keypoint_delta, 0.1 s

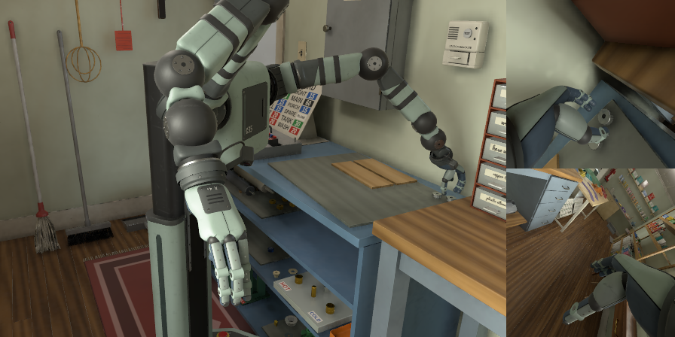R -30 318 490, 0 100 0, 42 0 -91, 81, tips 13 -10 103, 18 89 104, 3 90 105, -11 90 102. L 628 520 1275, 0 100 0, -91 0 -42, 41, tips 13 -12 104, 20 -66 105, 5 -66 105, -8 -34 55. Base. Camera 566, 0 33 94, 100 -1 0

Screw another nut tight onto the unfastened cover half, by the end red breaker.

R500500500501500500501500500 L504518499508499504492499497t500495500i500505500m500505500r500500499 B500500500
